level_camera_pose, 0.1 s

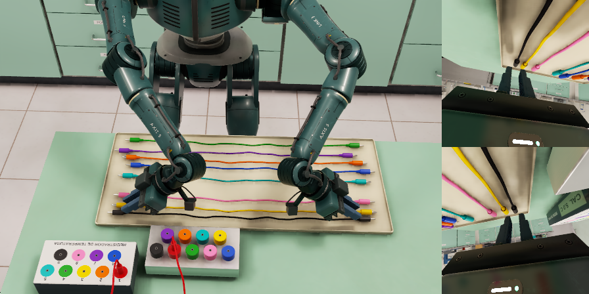R -225 1067 793, -73 68 2, -3 1 -100, 17. L 318 1068 774, 75 67 -1, 2 0 100, 17. Base. Camera 1114, 0 74 68, 100 0 0
R444767448427568502497501400017 L579767443575567499502500600017 B500500500

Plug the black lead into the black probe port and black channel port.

R440770448426568502498501400017 L583770443575567499501500600017
